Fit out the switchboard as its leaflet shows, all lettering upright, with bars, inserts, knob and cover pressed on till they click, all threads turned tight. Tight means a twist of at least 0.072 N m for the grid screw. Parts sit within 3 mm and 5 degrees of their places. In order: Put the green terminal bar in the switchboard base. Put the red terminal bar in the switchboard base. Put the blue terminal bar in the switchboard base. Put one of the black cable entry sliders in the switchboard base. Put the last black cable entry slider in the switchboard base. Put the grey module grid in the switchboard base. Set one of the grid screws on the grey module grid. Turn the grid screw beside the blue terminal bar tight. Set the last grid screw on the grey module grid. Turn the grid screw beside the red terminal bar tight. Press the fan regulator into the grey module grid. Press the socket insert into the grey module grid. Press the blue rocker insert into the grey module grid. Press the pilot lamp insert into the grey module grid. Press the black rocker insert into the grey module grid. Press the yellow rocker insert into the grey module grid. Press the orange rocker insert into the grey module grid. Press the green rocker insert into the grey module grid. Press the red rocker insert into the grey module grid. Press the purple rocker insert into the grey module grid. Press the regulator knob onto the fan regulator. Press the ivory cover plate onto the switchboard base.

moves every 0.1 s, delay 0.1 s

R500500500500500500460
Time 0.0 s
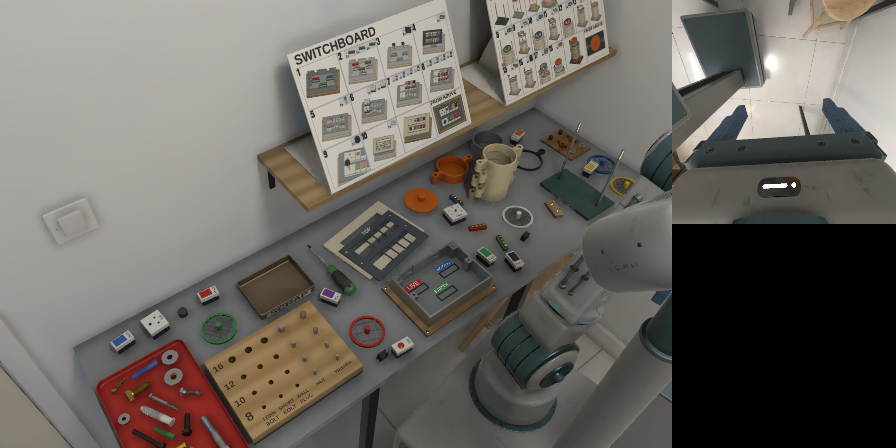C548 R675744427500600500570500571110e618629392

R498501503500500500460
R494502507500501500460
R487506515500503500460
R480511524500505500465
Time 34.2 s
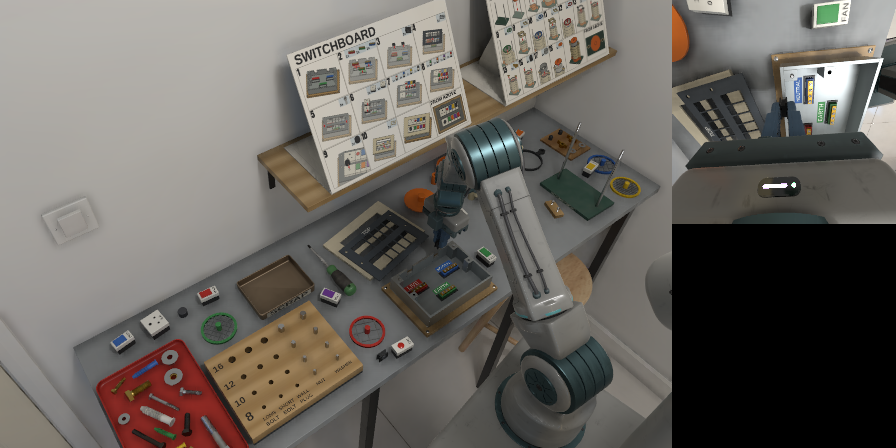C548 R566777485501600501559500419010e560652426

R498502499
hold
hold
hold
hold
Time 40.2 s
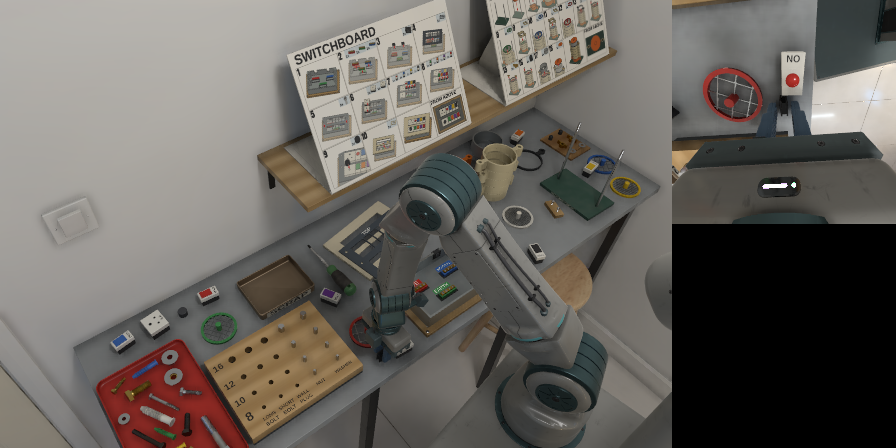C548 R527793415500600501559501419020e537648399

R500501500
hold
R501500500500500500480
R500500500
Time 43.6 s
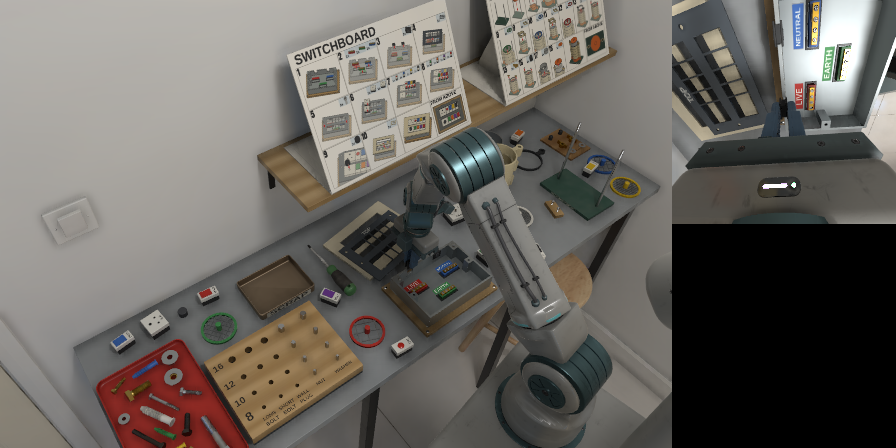C548 R547779471500600501559501419010e550650417

R500503500
R500505500
R500505500
hold
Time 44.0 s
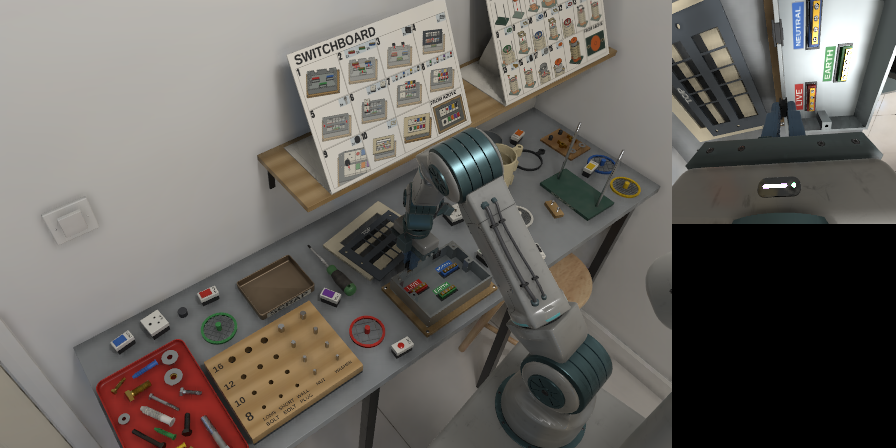C548 R547781471500600501559501419010e550651417

hold
hold
R500502500
R500505500
R500509500
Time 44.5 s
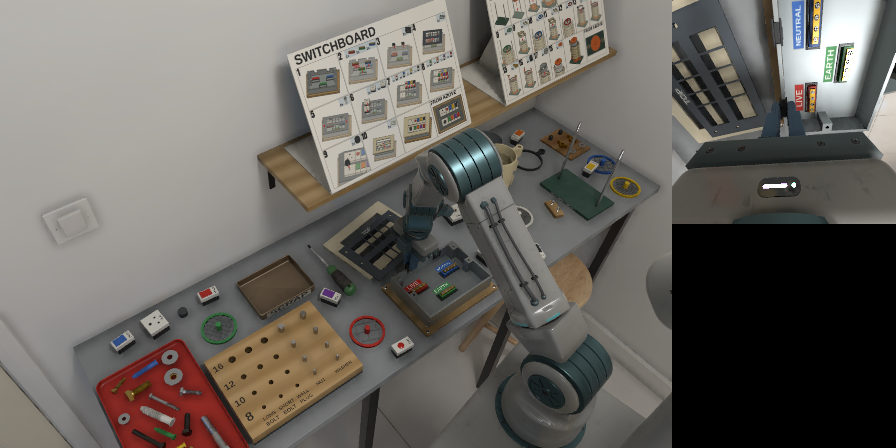C548 R547782471500600501559501419010e550651418

R500511500
R500510500
R500507501501501500510
R500503500500501500506
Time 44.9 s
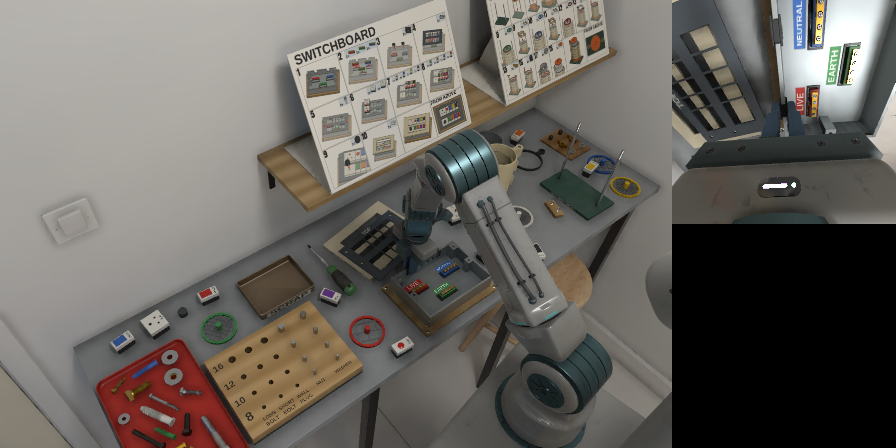C548 R547786471500600501559501419015e549654420

R500501500500500500500
hold
hold
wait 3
R500494500
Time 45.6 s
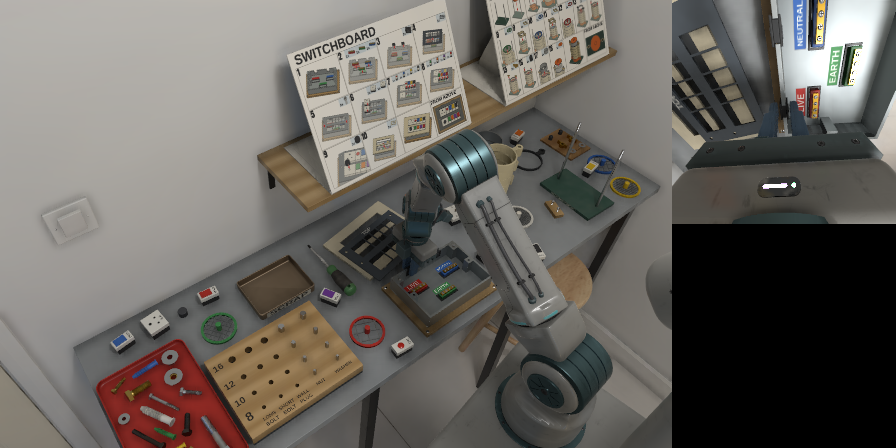C548 R547786471500600501559501419016e549654421

R500488500
R500483505500499500500
R499483513501498501500
R498488527503494503500
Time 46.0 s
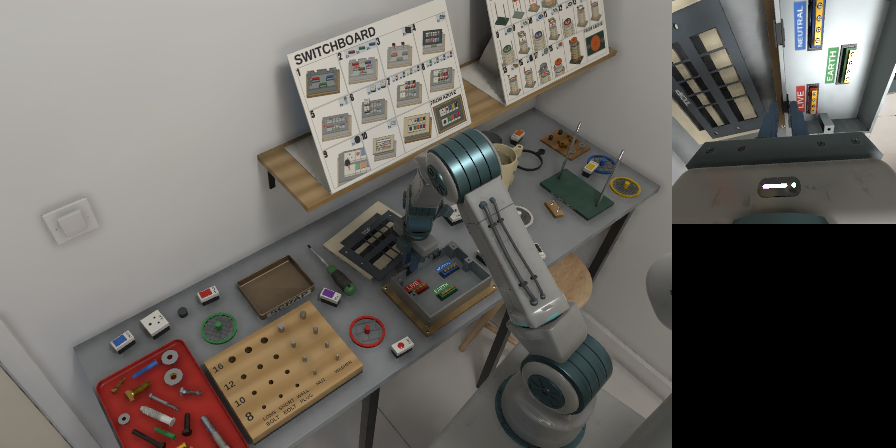C548 R547781472500600501559501419016e549652419

R499497536504491504511
R500509539505489505500
R500518535506490506500
R501519523505493504500
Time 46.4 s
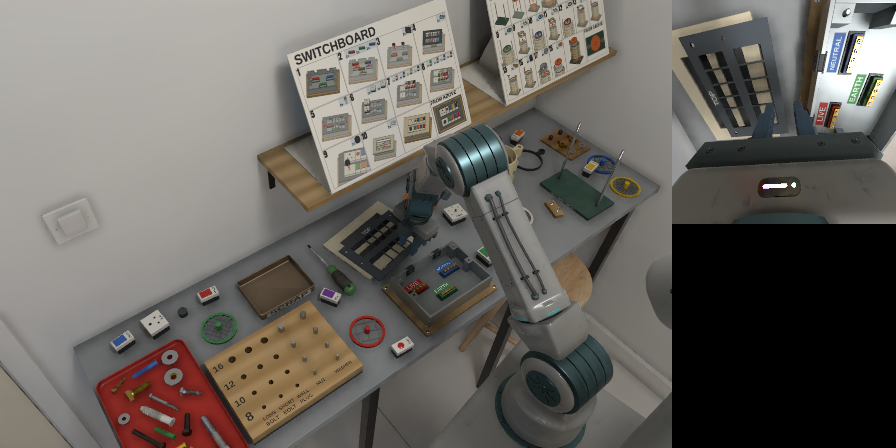C548 R547782486494600507568509428027e554654424

R501515512503496502500
R499509504501498501500
hold
hold
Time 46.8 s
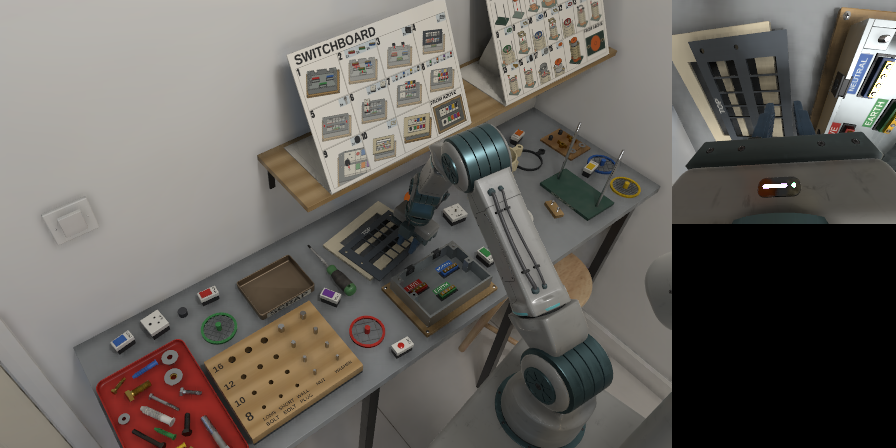C548 R547787491490599509572514432027e558659431

hold
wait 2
R501503501500500499500
R502506501499500498500
R502510501498500497500
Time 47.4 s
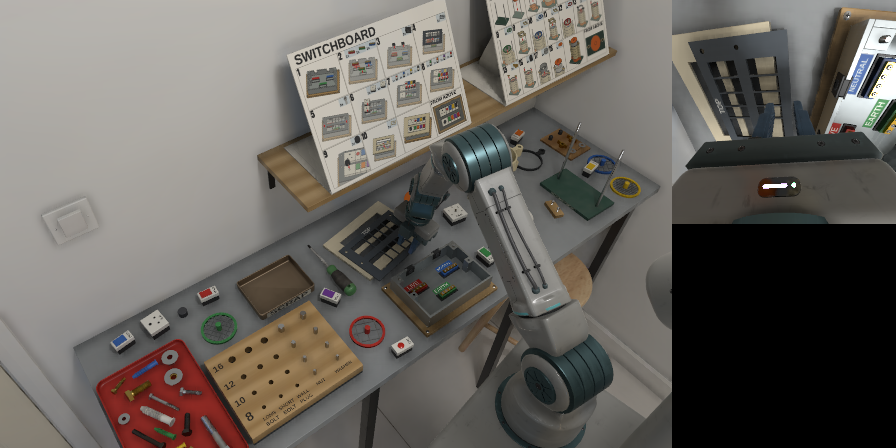C548 R547787491490599510572514432027e558659431

R501511500497500497500
R499511500497500497500
R500511500497500497500
R500508501497500497500
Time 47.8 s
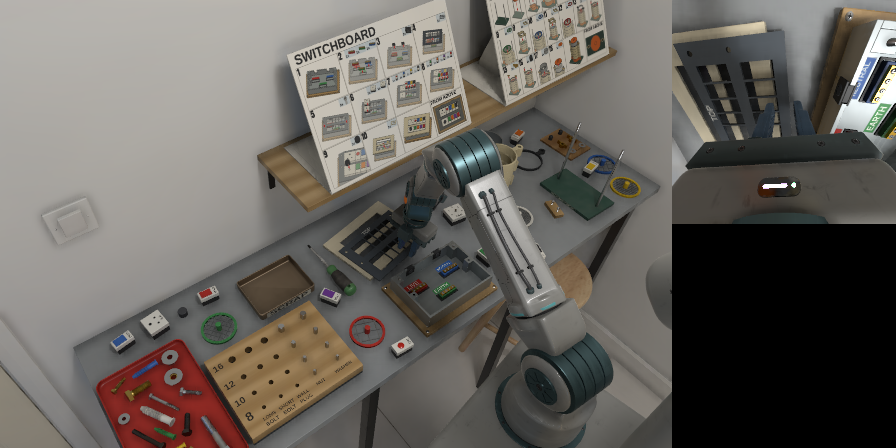C548 R547791491494600506572508432027e554664433

R500506500497500497500
R500503500498500497500
R500502499498500497500
R500501500
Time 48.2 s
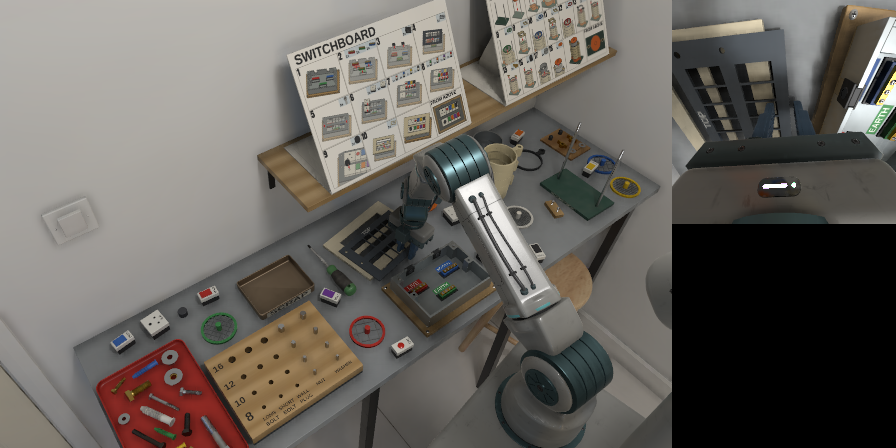C548 R547794491498600502573502431027e551667434

R499501500499500499500
hold
R500500500
hold
